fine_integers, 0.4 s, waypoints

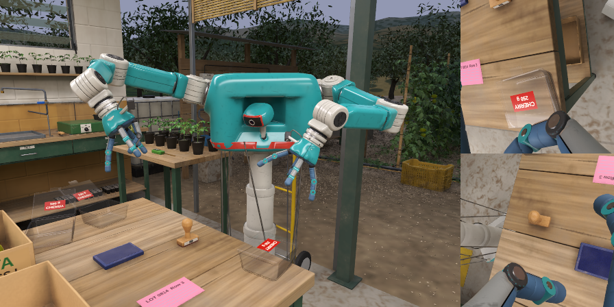R 498 -376 279, 4 58 -81, 19 -80 -57, 61, tips 0 22 101, 67 0 123, 0 96 108, -68 0 123. L 505 13 195, 3 -54 -84, -97 18 -15, 61, tips 0 -23 87, 82 0 118, 0 -97 107, -82 0 118. Camera 1351 -146 451, -98 1 -21, 1 100 0
49810,-37642,27950,-25140,-2226,-1218,6145,0,2154,10113,6741,0,12293,0,9639,10767,-6758,0,12313,50471,1318,19505,17033,-21424,6473,6127,0,-2259,8653,8237,0,11845,0,-9726,10746,-8233,0,11804

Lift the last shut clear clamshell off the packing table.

50035,-30171,32008,-20357,-696,-1349,6148,0,2165,10100,6690,0,12334,0,9671,10735,-6709,0,12269,49699,1627,17322,15744,-27132,7520,6103,0,-2265,8635,8229,0,11852,0,-9694,10683,-8242,0,11820
